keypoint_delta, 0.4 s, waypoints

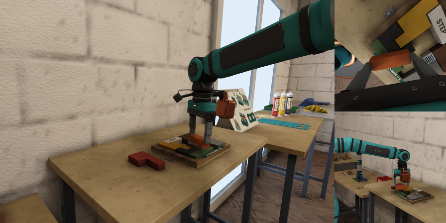R 117 197 646, -1 100 -1, -37 0 93, 88. Camera 1132, 0 17 98, 100 -3 0

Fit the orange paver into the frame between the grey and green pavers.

R537512567532501535472499472
